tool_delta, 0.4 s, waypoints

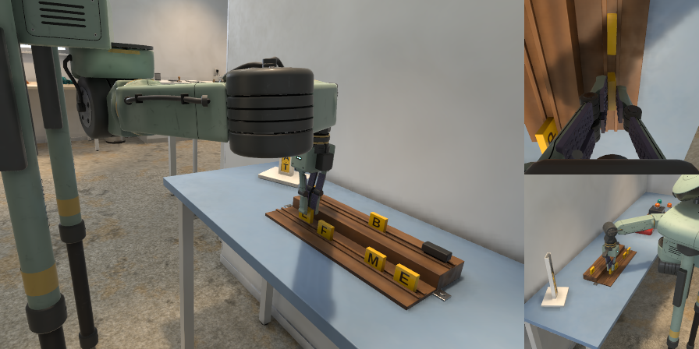R 124 307 713, 0 100 0, -82 0 -57, 10. Base. Camera 1127, 2 32 95, 100 -6 0

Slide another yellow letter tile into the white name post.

R419451381500500483490 B500500500
